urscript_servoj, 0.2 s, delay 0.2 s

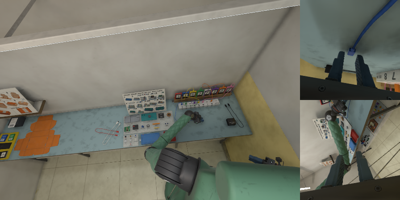R joints -26 9 20 135 83 -95 29, 382 -235 292, 19 88 -43, -21 -39 -90, 24. L joints 4 22 -22 94 56 -57 127, 671 121 23, 31 -64 -71, 90 44 0, 23. Torso joints 932. Base. Camera 3 229 1422, 42 30 -85, 41 -91 -11
servoj([-0.4553, 0.1601, 0.3536, 2.3608, 1.4447, -1.6642, 0.4990]) # right
rq_move(199) # right
servoj([0.0627, 0.3802, -0.3923, 1.6378, 0.9699, -0.9927, 2.2252]) # left
rq_move(202) # left
set_torso([0.932])
set_base([0.000, 0.000, 0.0000])

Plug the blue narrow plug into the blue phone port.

servoj([0.0634, 0.3755, -0.3938, 1.6249, 0.9690, -0.9850, 2.2169]) # left
set_base([0.000, 0.000, -0.0003])
